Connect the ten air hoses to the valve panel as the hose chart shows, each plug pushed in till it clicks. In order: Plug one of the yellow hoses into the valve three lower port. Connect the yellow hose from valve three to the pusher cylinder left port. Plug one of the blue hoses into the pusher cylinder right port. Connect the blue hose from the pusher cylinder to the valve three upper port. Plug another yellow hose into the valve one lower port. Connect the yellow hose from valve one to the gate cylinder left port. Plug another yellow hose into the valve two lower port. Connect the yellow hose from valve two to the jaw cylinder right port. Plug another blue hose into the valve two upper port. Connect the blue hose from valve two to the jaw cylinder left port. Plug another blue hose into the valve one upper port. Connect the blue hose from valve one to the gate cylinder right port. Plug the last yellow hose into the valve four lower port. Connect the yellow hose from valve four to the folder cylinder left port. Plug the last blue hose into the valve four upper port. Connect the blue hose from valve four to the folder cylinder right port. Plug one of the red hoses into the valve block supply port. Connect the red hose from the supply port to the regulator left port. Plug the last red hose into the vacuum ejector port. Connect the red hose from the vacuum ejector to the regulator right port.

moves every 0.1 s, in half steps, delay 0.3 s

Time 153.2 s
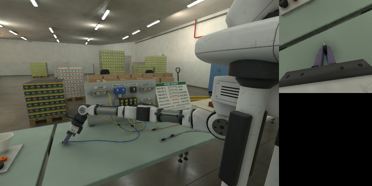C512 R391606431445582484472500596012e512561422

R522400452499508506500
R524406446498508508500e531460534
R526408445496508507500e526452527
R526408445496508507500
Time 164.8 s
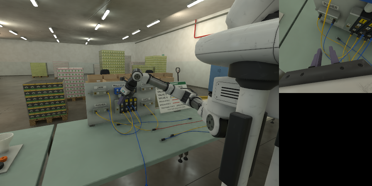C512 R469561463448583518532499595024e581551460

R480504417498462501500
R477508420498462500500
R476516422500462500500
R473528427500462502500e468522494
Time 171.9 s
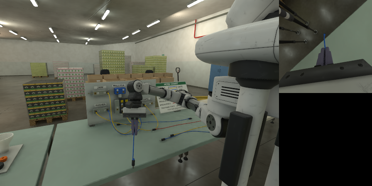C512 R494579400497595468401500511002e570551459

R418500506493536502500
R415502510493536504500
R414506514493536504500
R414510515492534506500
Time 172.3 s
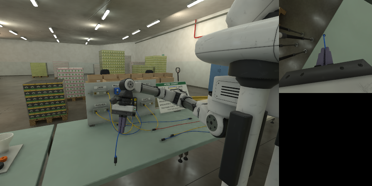C512 R477577400486593465407500537002e561551457

R415514520494534507500e468500490
R422520522495534505500
R452540525497526505500
R484562529497518505500
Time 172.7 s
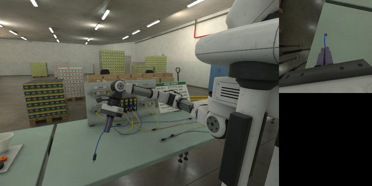C512 R458578403474590465420501560002e553552454

R513572530497512503500
R529570532499508504500e554538514
R539566533500504502500e557538510
R543562535500504502500e560538509
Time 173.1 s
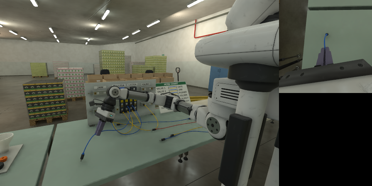C512 R450588409465588467432500574002e555559455

R544560540
R545554542498502501500
R542546537
R534536529
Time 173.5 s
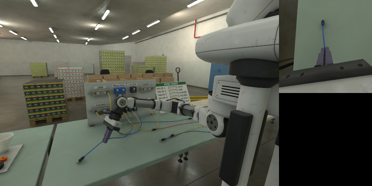C512 R458603417462587469435499576002e568568457

R518522517
hold
hold
hold
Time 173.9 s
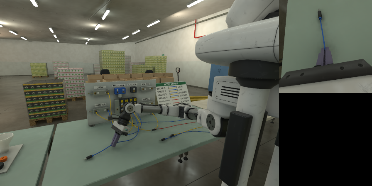C512 R466612424462587468436500577002e577574457

hold
R502500500500502500523
hold
R500500500
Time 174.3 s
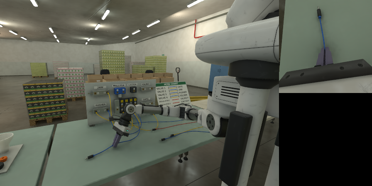C512 R467613425462587468436500577002e577574457

hold
hold
hold
R498496500
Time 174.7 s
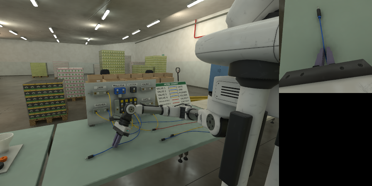C512 R467613425462587468436500577023e578574457

R490480491500500502500
R480466483e479480503
R457466465497502503500e457480499
R437476447495502505500e438490493
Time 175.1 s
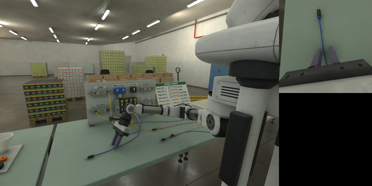C512 R466611424461586468436500577025e577573457

R426492440494502507500e431500487
R428500441494504507500
R441504448497504505500
R456504462497502503500
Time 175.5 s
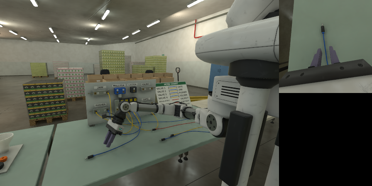C512 R451606412457584466438500578025e564570456

R476502480
R491502494500502502500
hold
hold
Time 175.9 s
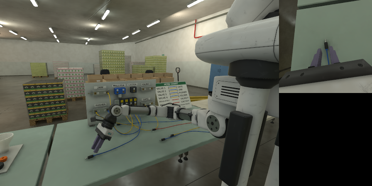C512 R443606405455582465438501579025e555572452

hold
hold
R493512496500506500500
R488526491500512500500
R488534491500510500500e493512494
